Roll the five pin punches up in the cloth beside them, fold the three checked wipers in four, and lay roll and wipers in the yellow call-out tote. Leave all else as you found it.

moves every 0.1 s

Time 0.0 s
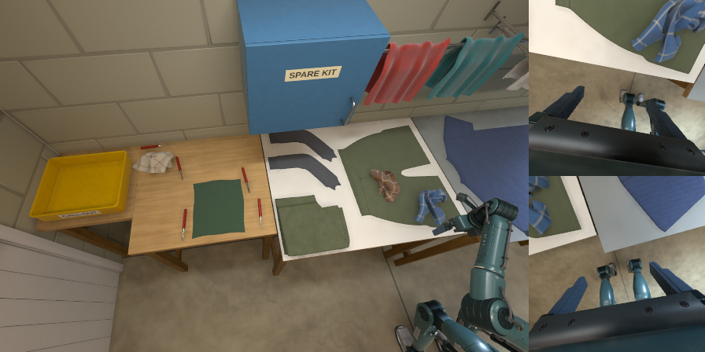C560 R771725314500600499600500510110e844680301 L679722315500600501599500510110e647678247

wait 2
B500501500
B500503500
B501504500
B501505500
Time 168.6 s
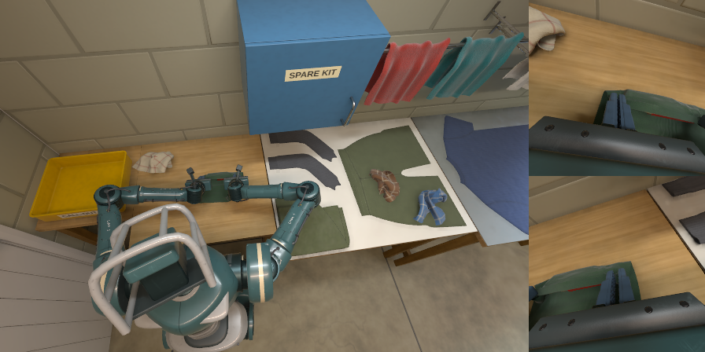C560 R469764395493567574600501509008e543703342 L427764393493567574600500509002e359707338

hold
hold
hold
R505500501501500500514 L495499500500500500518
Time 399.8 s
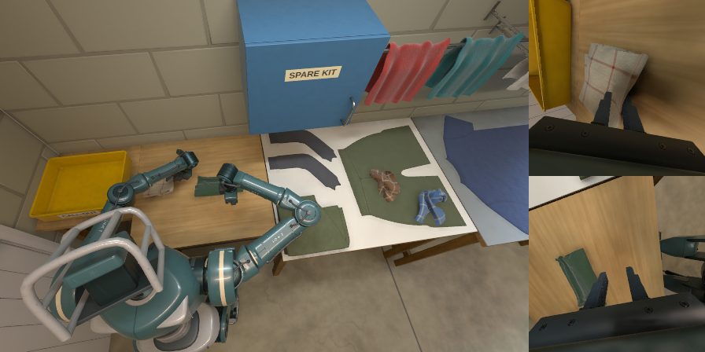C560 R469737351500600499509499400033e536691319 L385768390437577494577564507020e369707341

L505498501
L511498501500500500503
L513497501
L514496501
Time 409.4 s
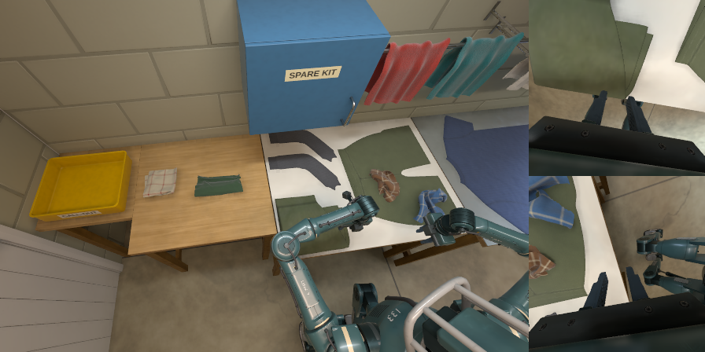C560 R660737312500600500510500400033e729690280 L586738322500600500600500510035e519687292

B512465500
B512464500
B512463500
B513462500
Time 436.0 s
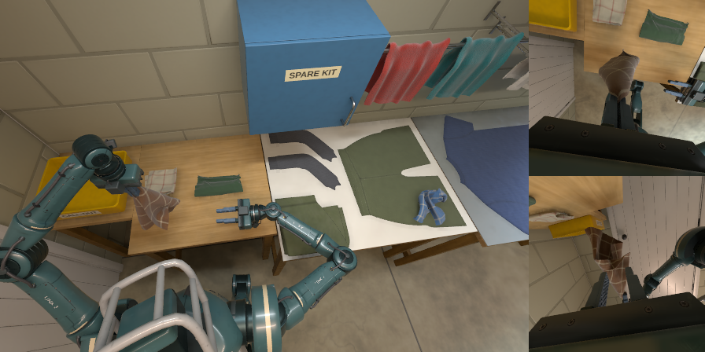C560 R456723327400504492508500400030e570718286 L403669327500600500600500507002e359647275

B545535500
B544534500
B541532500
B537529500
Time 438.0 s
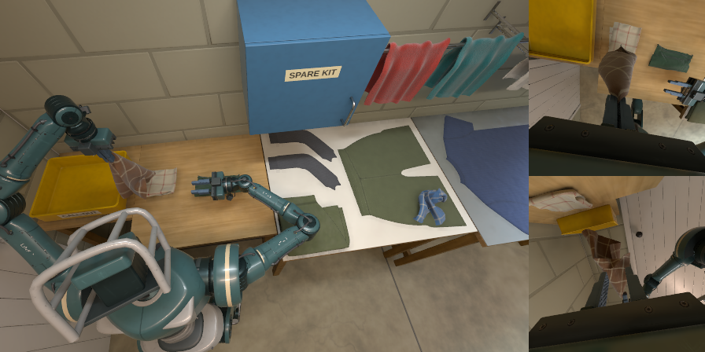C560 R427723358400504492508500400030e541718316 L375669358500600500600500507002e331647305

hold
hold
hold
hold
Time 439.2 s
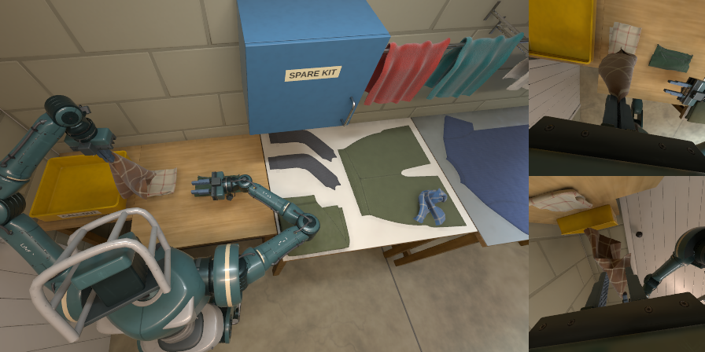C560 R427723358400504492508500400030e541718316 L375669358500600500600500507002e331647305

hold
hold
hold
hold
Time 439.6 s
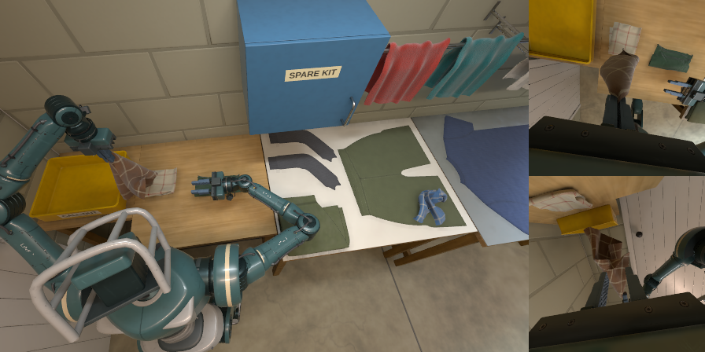C560 R427723358400504492508500400030e541718316 L375669358500600500600500507002e331647305

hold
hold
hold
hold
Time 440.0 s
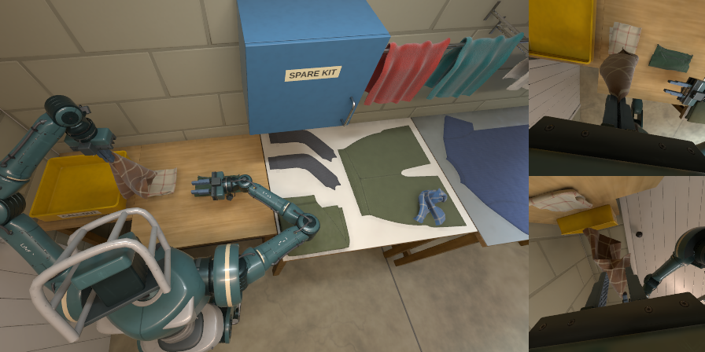C560 R427723358400504492508500400030e541718316 L375669358500600500600500507002e331647305

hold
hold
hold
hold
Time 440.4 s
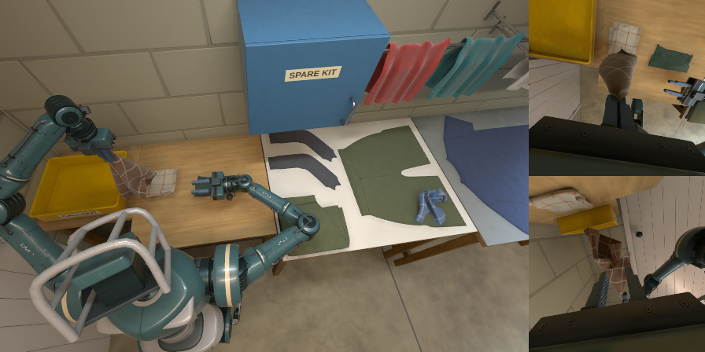C560 R427723358400504492508500400030e541718316 L375669358500600500600500507002e331647305

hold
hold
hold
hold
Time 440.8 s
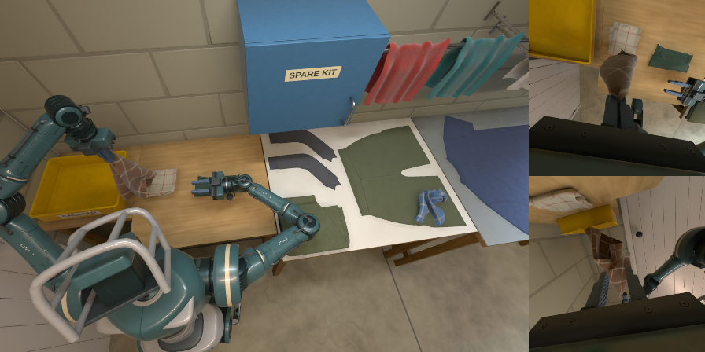C560 R427723358400504492508500400030e541718316 L375669358500600500600500507002e331647305

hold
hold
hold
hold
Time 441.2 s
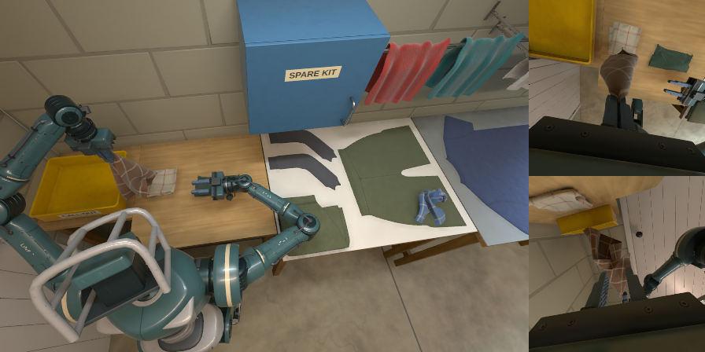C560 R427723358400504492508500400030e541718316 L375669358500600500600500507002e331647305

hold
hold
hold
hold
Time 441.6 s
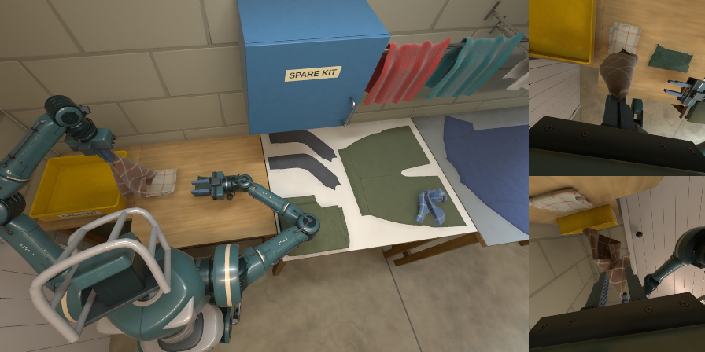C560 R427723358400504492508500400030e541718316 L375669358500600500600500507002e331647305

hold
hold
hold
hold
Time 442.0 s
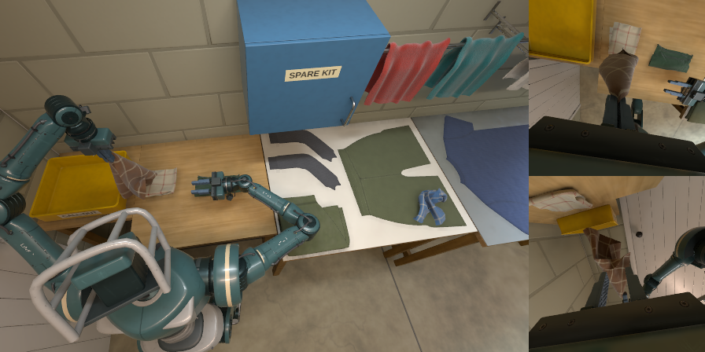C560 R427723358400504492508500400030e541718316 L375669358500600500600500507002e331647305

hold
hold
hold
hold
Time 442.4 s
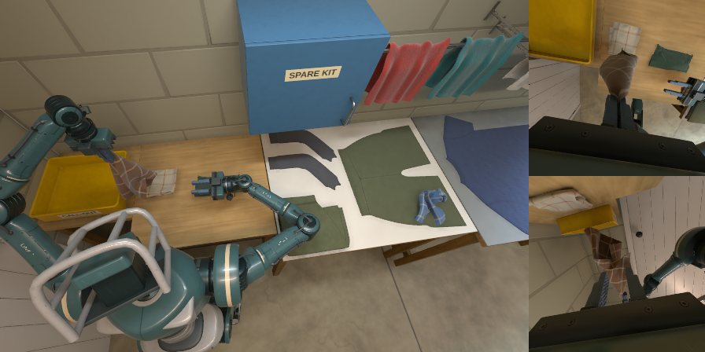C560 R427723358400504492508500400030e541718316 L375669358500600500600500507002e331647305

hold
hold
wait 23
R498499501500502500500 L500500500500498500500
R496498502500504500500 L500500501500495500500
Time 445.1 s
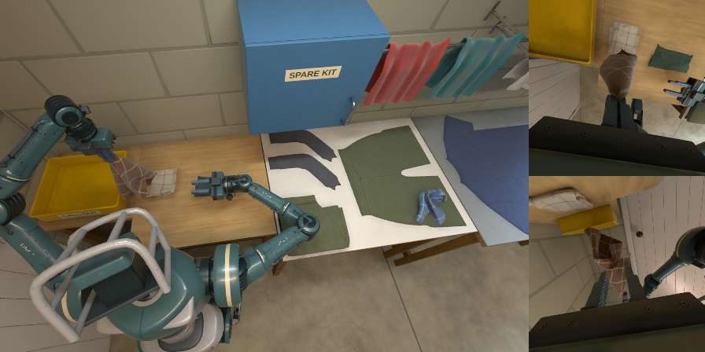C560 R427723358400504493507500400030e541718316 L375669358500600500600500509002e331647305

R495498502500504500500 L500500501500494500500
R495498502500504500503 L500500502500493500500
R494498503500505500500 L500500503501491500500
R495498503500505500500 L500500503501489500500
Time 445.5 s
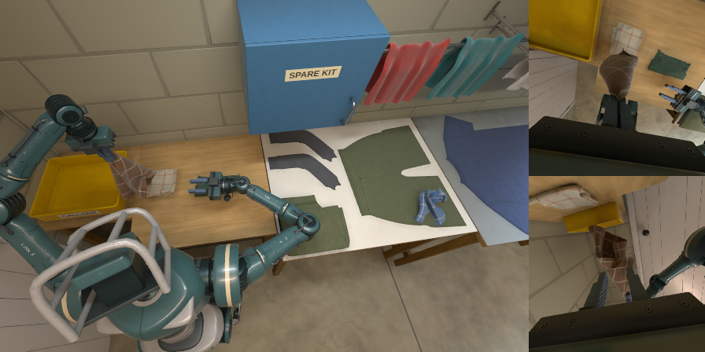C560 R425722359400504500500500400033e541718316 L375670359500600500598500520002e331646305

R495498502500504500500 L500500503500487500500
R495499502500504500500 L500500504500486500500
R495499502500505500500 L500500504500485500500
R495498502500505500500 L500499504500484500500
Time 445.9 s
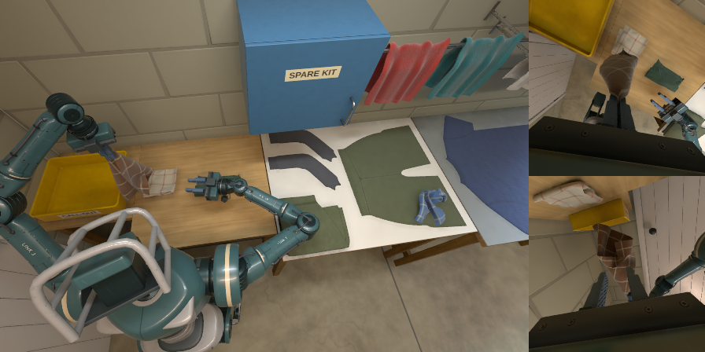C560 R422721360400504507493500400033e541718317 L375670360500600500592500540002e333646306

R495498503500504500500 L499499504500482500500e505496498
R495498502500504501503 L499500505500482500500e505495497
R495498502500505501500 L500500505500482500500
R495498502500505500500 L500500505501482500500
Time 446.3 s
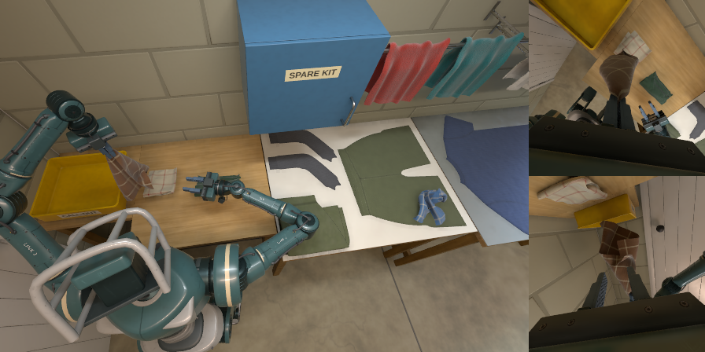C560 R420720361401503514486500401036e541718317 L374669362500600500578500563002e335644305

R495498502500504500500 L500500505501482500500
R495498502500504500500 L500500505500482500500
R496498503500504500500 L500500504500483500500
R496498503500504500500 L499500504500483500500
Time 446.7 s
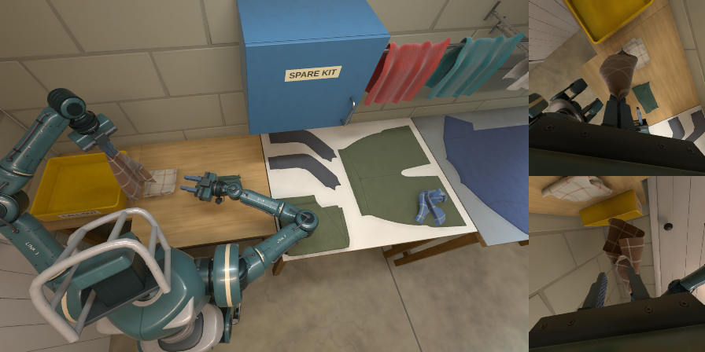C560 R418720362402503520480500402036e540716319 L374669364500600500558500582002e336644306

R495498502500505500500 L499500504500484500500
R495499502500505500503 L500500504500485500500
R495498503500504500500 L500500504500487500500e506497499
R495498502500504500500 L500500503500489500500
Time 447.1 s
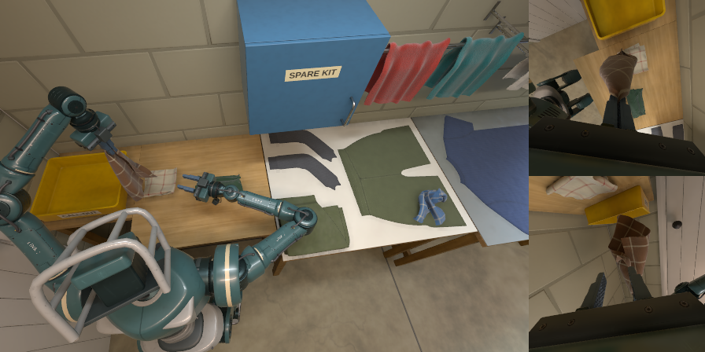C560 R416719364404503526474500404039e539714321 L374669366500600500538500592002e338643306

R495498502500505500500 L500500503500490501500
R495498502500505500500 L500500502500492500500
R496498502500504500500 L499500501500495500500
R496499502500504500500 L499500501500497500500
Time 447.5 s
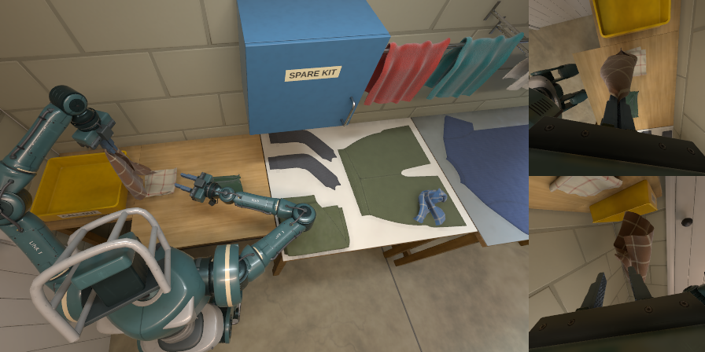C560 R414718365406503533467500406039e537711323 L374670367500600500527500596002e339643306

L500500501500498500500
R499500501
hold
hold
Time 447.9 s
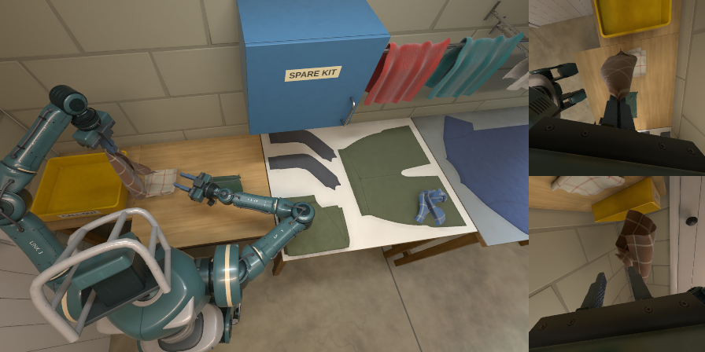C560 R413718365406503535465500406039e537711324 L374670367500600500525500597002e340643306

hold
hold
L500499499
hold
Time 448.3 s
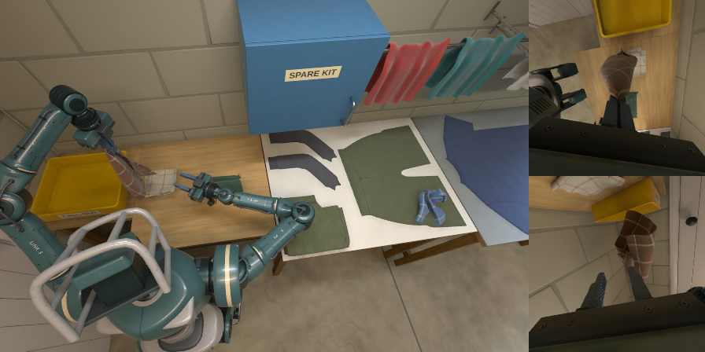C560 R413718365406503535465500406039e537711324 L374669367500600500525500597002e340643306

hold
hold
hold
hold
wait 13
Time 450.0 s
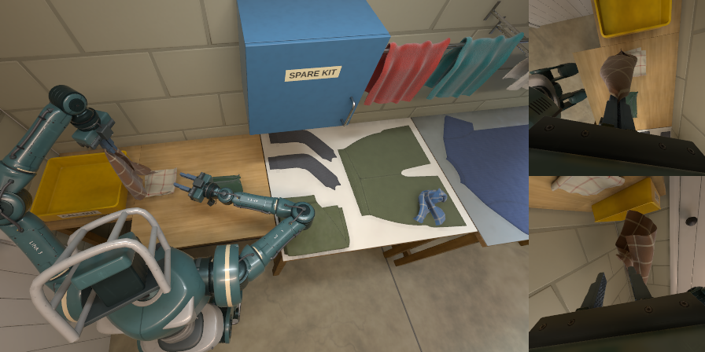C560 R413718365406503535465500406039e537711324 L374669367500600500525500597002e340643306

hold
hold
hold
hold
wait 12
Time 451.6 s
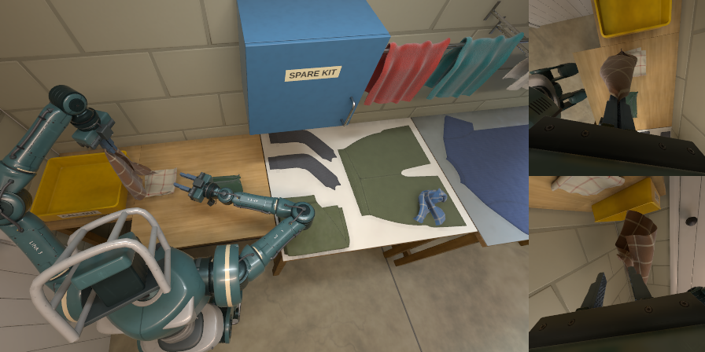C560 R413718365406503535465500406039e537711324 L374669367500600500525500597002e340643306

R494499502503500499500
R489498504507499498500
R487499505508498497500 L500500500
R487499504508498497500
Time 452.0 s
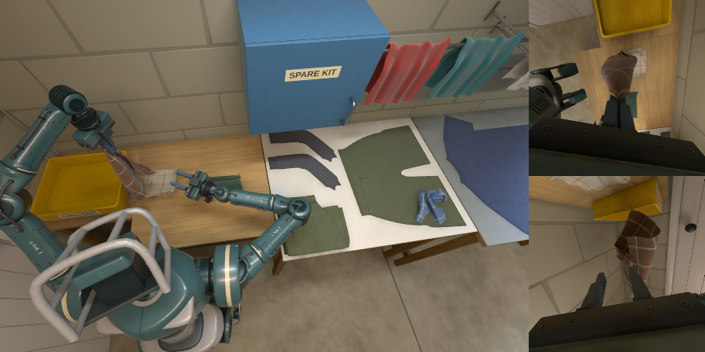C560 R409718366406503534467509406039e534710328 L374669367500600500525500597002e340643306

R487498505508498497500
R487499505508499497500
R487499505508499498500
R488499504508498498500
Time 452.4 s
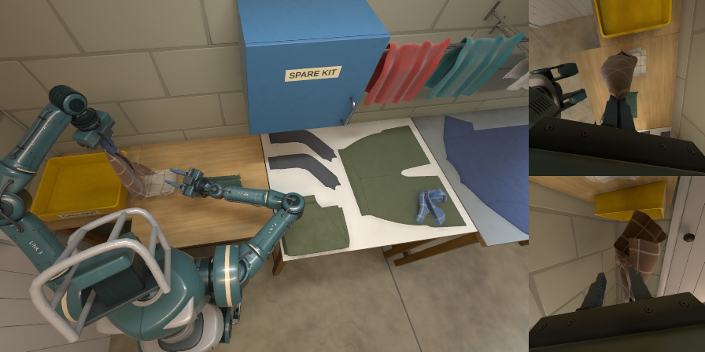C560 R403717369405503532470523407039e528709333 L374669367500600500525500597002e340643306

R493499503
hold
hold
hold
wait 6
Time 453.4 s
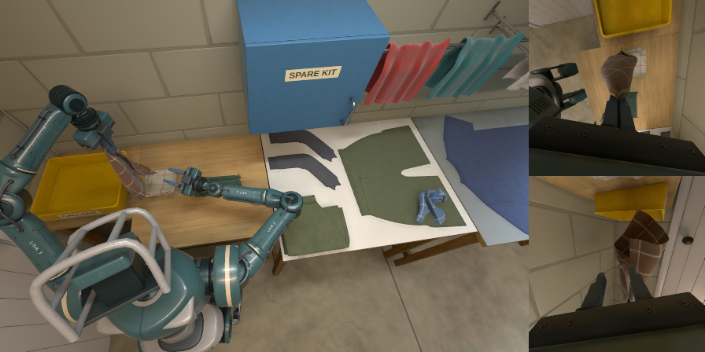C560 R402717369405503531471526408039e527709334 L374669367500600500525500597002e340643306

R495501501506500498500
R490501503511499497500
R487501504513498496500
R487502504513499496500
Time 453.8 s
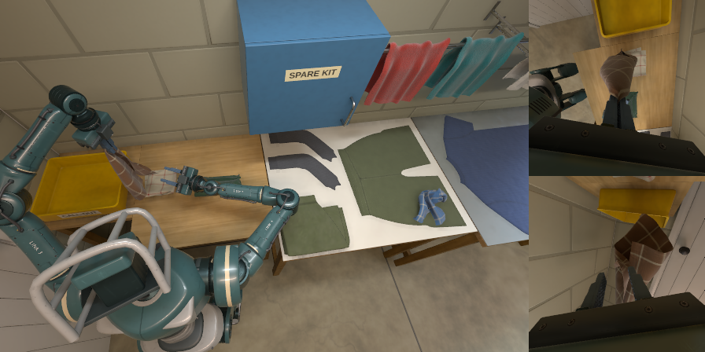C560 R397717371405503530474541413039e523708336 L374669367500600500525500597002e340643306

R488501503513499496500
R487501503513499497500
R485501504508499498500
R484501504
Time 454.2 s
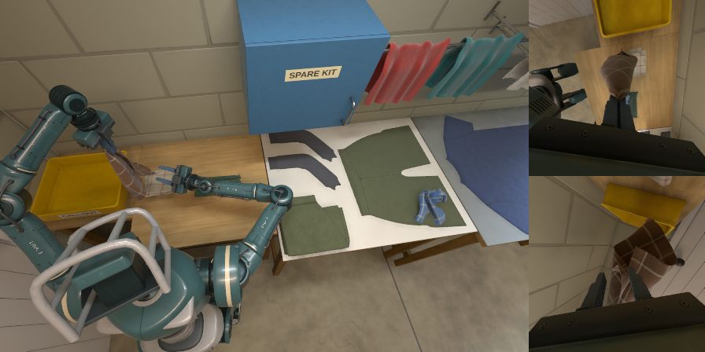C560 R391718372404503529477555419039e518708340 L374669367500600500525500597002e340643306

R483500504
R484500505
R490500503
hold
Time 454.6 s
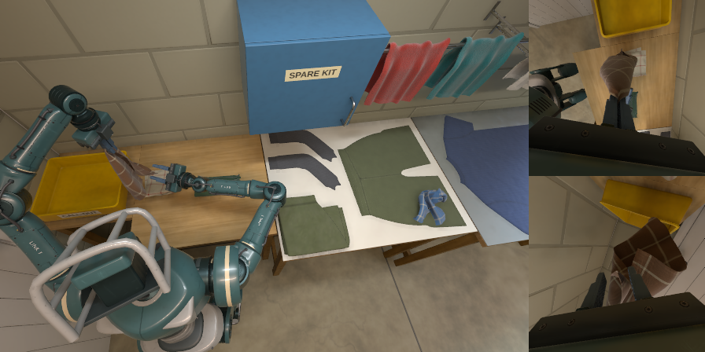C560 R386718374404503529477555419039e512707343 L374669367500600500525500597002e340643306

hold
R500500500500500500490
hold
hold
hold
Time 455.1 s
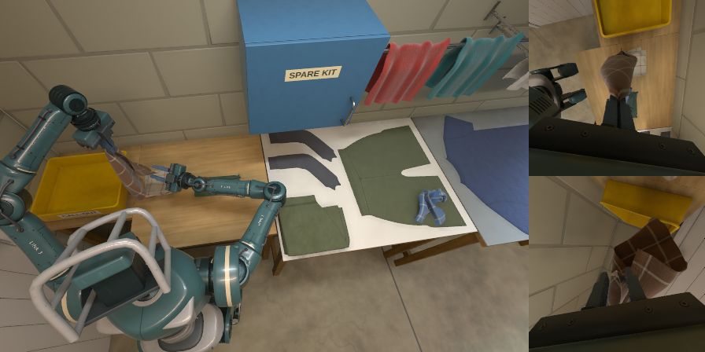C560 R386718374404503529477555419029e512707343 L374669367500600500525500597002e340643306

R500500500500500500492
hold
R500500500500500500491
hold
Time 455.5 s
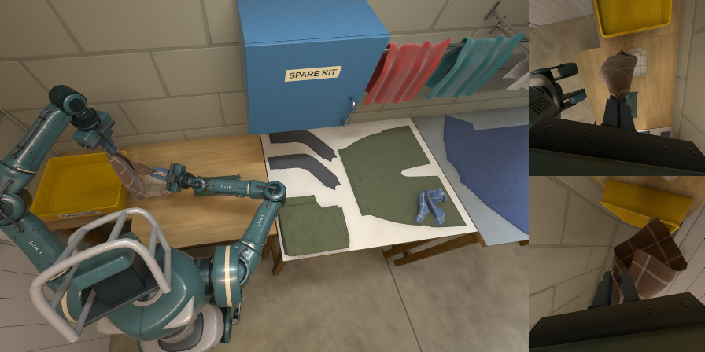C560 R386718374404503529477555419013e512707343 L374669367500600500525500597002e340643306

R500500500500500500494
hold
hold
hold
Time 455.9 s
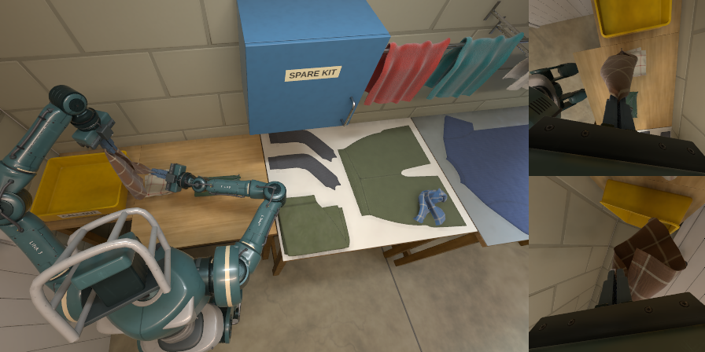C560 R386718374404503529477555419003e512707343 L374669367500600500525500597002e340643306

R500500500500500500495
hold
hold
hold
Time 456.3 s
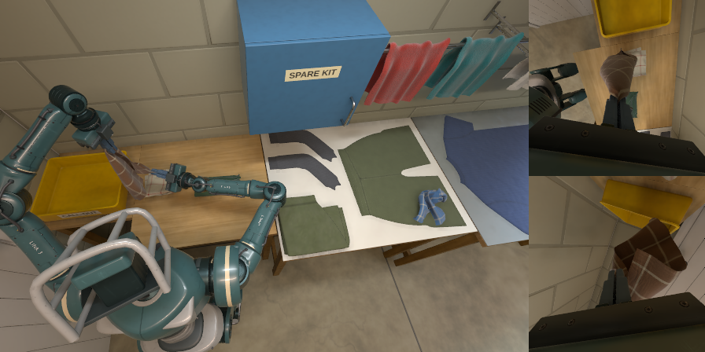C560 R386718374404503529477555419002e512707343 L374669367500600500525500597002e340643306

hold
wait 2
R507498500499500497500 L502500500500499499500
R514496500497501494500 L504500500500498497500
R517493500497501492500 L505500500500498496500
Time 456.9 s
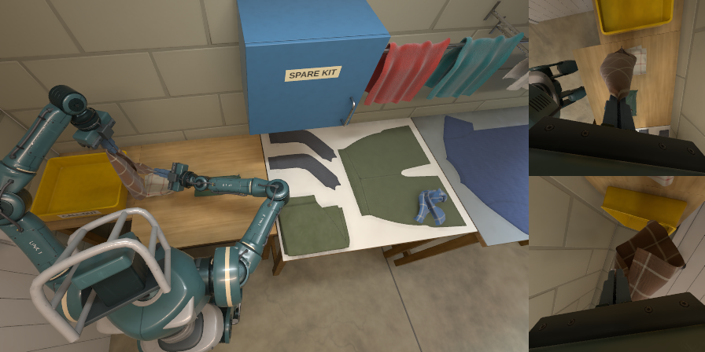C560 R390717374405509530480554418002e514701342 L375669367503600500524499597002e339643306

R518493500497501491500 L505500500500498495500
R520493500496501490500 L506501501499498494500
R521492500495501489500 L507501500499498494500
R521491501495501489500 L507501500500498494500
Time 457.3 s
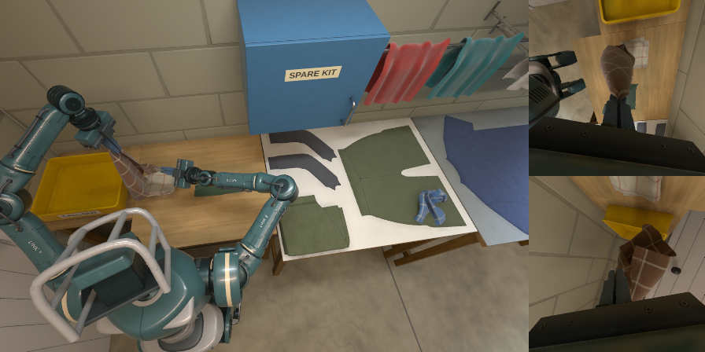C560 R398714374407523530485551416002e518681337 L378670367510599499521499598002e338644306

R523489501495501488500 L507501500500497494500
R523489500495501487500 L508501500499497493500
R523488500495501486500 L508501500499497493500
R523487500495501486500 L508502500499497493500
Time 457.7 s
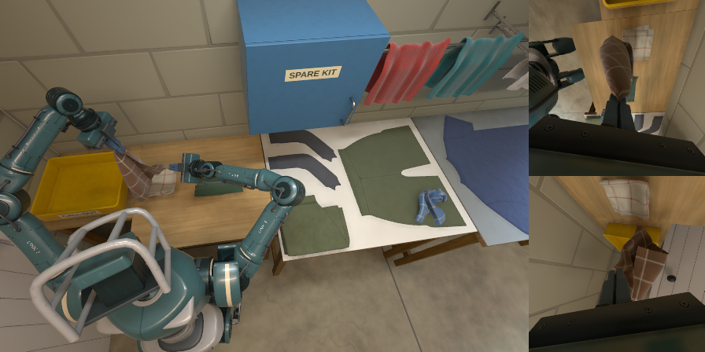C560 R408708374414541529493547412002e519661325 L381670367520598499517498599002e336645307

R524486500495502486500 L509503501500497492500
R523487500494502485500 L509503501500497492500
R523486500494501485500 L509504500499497492500
R523486499494501485500 L509504500499497492500
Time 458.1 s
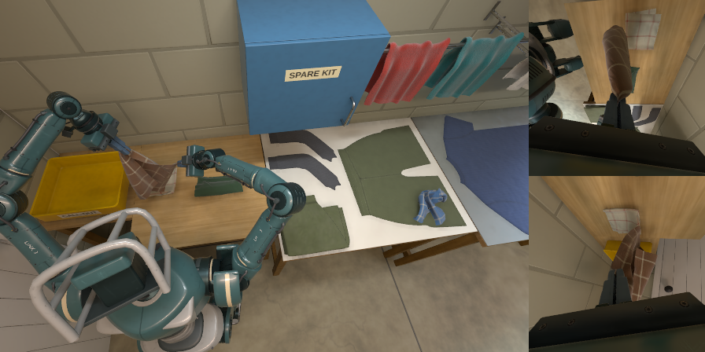C560 R420701374427563526501539408002e515647313 L386672367533594499512497599002e332647307

R522486500494502485500e491484484 L509504501500496492500e489509502
R520485500494502485500e493489490 L509504501500496492500e488510503
R520485499494501485500e493492493 L509505501499497492500e488510503
R519485499494501485500e492493496 L509505500499497492500e489510503
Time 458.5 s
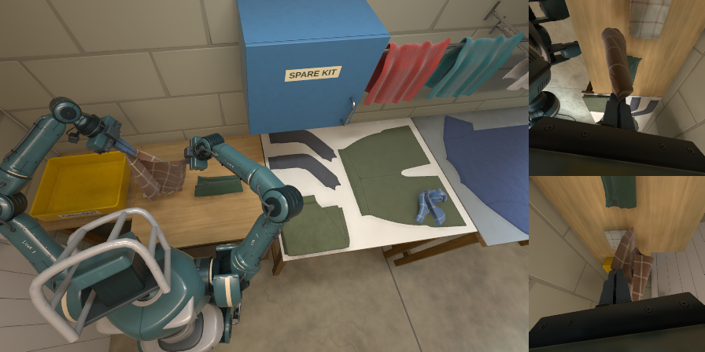C560 R429694373443580521505529405002e512641307 L390674367544590500506497600002e327651308

R518486499494502485500e491495500 L509506500500496492500e488511502
R517486499494502485500e490497502 L509506500500497492500e489511502
R516486499494501486500e489498504 L508506501499497493500e490512503
R515487499495501487500e489498506 L508506501499497493500e490512503
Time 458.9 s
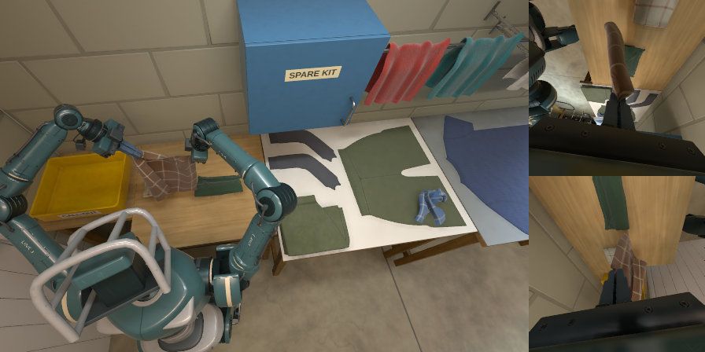C560 R437688373462591515508519402002e508640308 L393676368554584502501498600002e323656309

R513487499495501487500e489499508 L508506500500497493500e490511502
R512487498495501487500e488500509 L508506500500497493500e490512502
R511488498495502488500e488501510 L508506500499497493500e491512502
R510489499495502489500e487501510 L508506500499497493500e492512502
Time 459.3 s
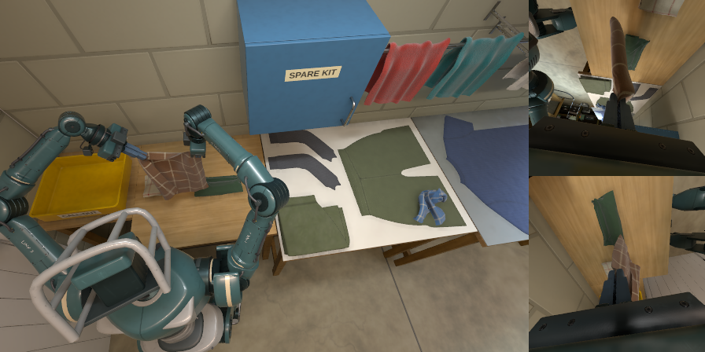C560 R442682372480598508508510401002e503639311 L397679368563578503496499600002e318661310

R508490499495501489500e487502511 L507505500500498494500e492511502
R507491499496501490500e488503511 L506505501500498495500
R506492499496501491500e489503510 L505506501499498495500
R505492498497501492500e489503509 L505505500499498495500
